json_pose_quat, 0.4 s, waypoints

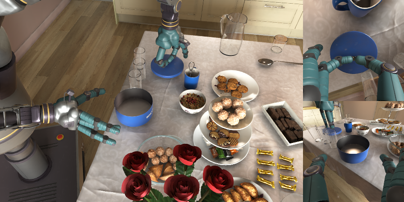R 113 527 839, -17 92 -34, 98 18 0, 202, tips 0 -119 232, 37 164 207, 0 117 234, -37 164 207. L -172 891 806, 0 -2 -100, 61 -79 1, 7, tips 0 20 208, 37 -125 232, 0 -15 211, -37 -125 232. Camera 870 582 1705, -65 13 -75, 22 98 -2
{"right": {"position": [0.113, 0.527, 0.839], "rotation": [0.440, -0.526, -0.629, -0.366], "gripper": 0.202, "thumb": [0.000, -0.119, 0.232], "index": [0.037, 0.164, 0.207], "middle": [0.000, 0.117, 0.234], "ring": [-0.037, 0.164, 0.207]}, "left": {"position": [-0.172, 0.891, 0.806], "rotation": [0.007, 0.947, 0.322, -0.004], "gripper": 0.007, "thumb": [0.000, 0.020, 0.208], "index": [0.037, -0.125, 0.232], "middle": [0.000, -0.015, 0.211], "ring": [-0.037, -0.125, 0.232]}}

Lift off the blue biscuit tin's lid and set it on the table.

{"right": {"position": [0.113, 0.527, 0.840], "rotation": [0.441, -0.526, -0.628, -0.366], "middle": [0.000, 0.116, 0.234], "ring": [-0.037, 0.163, 0.207]}, "left": {"position": [-0.171, 0.891, 0.780], "rotation": [-0.001, 0.947, 0.322, -0.003], "gripper": 0.000, "thumb": [0.000, 0.004, 0.198], "middle": [0.000, 0.009, 0.196]}}
